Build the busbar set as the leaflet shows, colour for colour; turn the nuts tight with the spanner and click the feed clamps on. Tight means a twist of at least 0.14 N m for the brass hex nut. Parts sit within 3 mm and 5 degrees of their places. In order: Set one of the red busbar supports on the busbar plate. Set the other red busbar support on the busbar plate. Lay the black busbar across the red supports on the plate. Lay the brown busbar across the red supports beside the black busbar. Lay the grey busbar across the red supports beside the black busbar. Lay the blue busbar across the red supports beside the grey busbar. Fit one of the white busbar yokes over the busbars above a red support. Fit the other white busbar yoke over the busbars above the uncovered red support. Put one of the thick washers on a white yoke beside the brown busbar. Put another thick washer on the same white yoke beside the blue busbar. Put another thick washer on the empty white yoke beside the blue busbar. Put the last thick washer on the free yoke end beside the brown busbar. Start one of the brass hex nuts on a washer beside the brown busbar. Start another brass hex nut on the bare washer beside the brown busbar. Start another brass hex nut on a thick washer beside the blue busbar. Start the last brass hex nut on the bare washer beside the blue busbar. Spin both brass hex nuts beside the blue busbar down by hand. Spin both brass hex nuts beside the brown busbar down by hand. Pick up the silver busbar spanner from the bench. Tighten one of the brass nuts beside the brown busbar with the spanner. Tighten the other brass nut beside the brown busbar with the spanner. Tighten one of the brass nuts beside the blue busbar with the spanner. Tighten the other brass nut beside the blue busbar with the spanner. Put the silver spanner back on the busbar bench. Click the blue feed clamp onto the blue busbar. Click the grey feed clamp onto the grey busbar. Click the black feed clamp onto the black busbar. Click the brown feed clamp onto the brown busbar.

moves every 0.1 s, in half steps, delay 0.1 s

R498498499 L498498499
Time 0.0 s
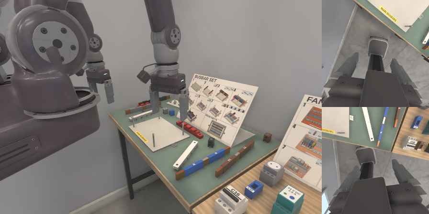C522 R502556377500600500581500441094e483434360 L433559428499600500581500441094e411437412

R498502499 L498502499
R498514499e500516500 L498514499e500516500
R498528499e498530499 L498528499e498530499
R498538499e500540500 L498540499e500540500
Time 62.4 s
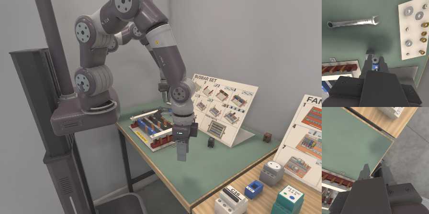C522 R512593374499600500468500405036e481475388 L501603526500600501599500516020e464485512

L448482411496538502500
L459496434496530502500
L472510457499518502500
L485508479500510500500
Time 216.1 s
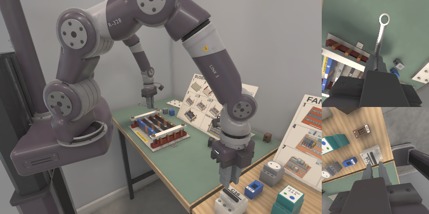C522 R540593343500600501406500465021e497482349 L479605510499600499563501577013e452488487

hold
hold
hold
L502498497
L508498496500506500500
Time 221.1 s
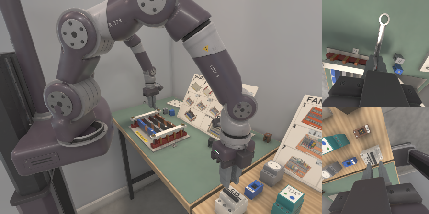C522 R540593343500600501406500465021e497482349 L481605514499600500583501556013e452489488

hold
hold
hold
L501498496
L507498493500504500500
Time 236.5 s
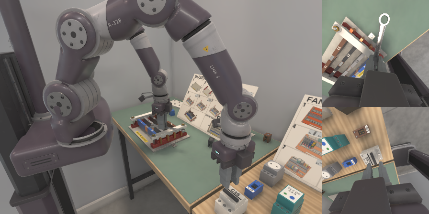C522 R539594343500600501406500465021e497482349 L493597436500600500464500407013e458479440

L448504610502458501500
L446504612502456501500
L448504610502454501500
L449504611502454501500
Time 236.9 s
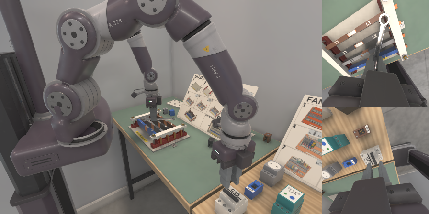C522 R540594343500600501406500465021e497482349 L481598462499600499501499400013e454477455

L448506613502456501500
L449506609503458500500
L453508599504460501500
L464516573503470502500
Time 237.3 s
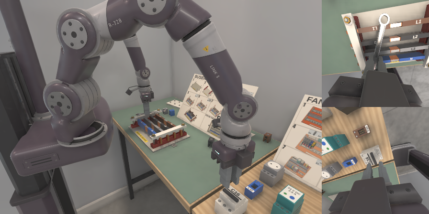C522 R540593343500600501406500465021e497482349 L472600482500600499528499404013e449477470

L476520547502482501500
L488514523
hold
hold
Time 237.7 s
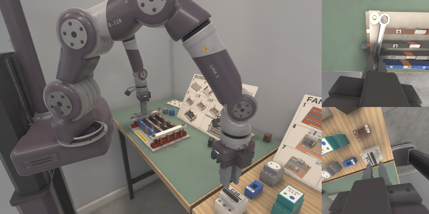C522 R540593343500600501406500465021e497482349 L469603488499600500536500407013e449480475

L498498499500498500500
L497498500
hold
L497502498
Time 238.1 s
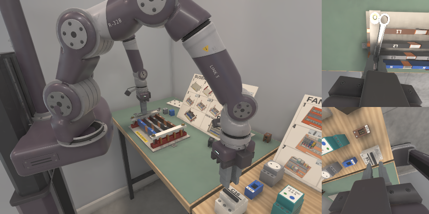C522 R540593343500600501406500465021e497482349 L469603488499600499537500407013e449480475

L494506495
L492506494
L490504493
L489502492
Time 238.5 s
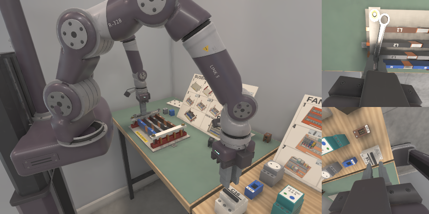C522 R540593343500600501406500465021e497482349 L467605487499600499537500407013e449481475

L487500491
L489498495
hold
hold
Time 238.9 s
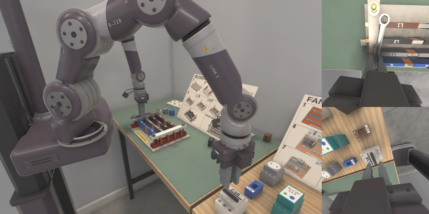C522 R540593343500600501406500465021e497482349 L466605486499600499537500407013e448480474

hold
L495498496
L491498491501504498500
L496498482501528498500
L502498474500556500500
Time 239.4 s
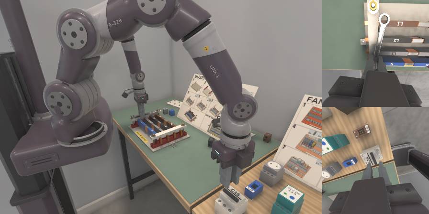C522 R539593343500600501406500465021e497482349 L465605484500600500528500404013e448480473

L502500470499566502500
L499500467497568500500
L493498468498568499500
L491498469498568499500
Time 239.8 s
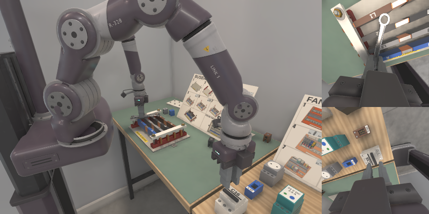C522 R540594343500600501406500465021e497482349 L466605477500600500476500403013e450479469

L487498471499568502500
L483498473499568502500
L479498475499566502500
L476498478499566502500
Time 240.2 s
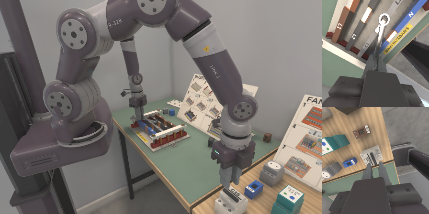C522 R540594342500600501406500465021e497482349 L463605471500600500431500428013e449478465

Re500498500 L472498480499568502500e485498487
Re502498501 L473498483499564502500e476500485
L481498492499540502500e484498491
hold
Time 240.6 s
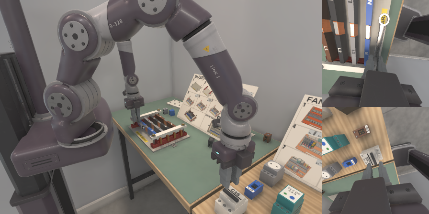C522 R540593343500600501406500465021e497481349 L458605467499600500407499463013e446478462

L497498500
hold
L496498499500504500500
L485498497500526500500
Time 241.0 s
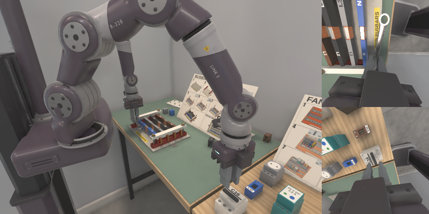C522 R540594343500600501406500465021e497482349 L458605467499600500406499465013e446478462

L477498494500546500500
L482498497500534500500
L491498499
hold
